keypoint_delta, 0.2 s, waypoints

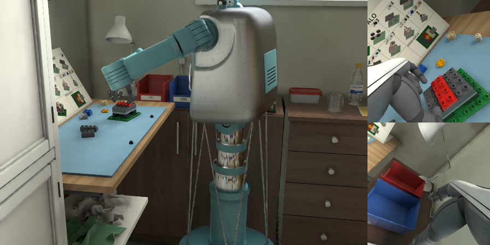R 134 273 2336, 0 100 0, -90 0 43, 96, tips 15 -12 123, 21 106 124, 4 106 125. L -262 482 1848, 0 100 0, 93 0 -37, 36, tips 15 -12 112, 15 -82 113, 6 -43 73. Base. Camera 557, 0 29 96, 100 0 0

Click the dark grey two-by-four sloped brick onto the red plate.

R500500500 L472502452498499505503499495t500500500i500500500m500500500 B500500500
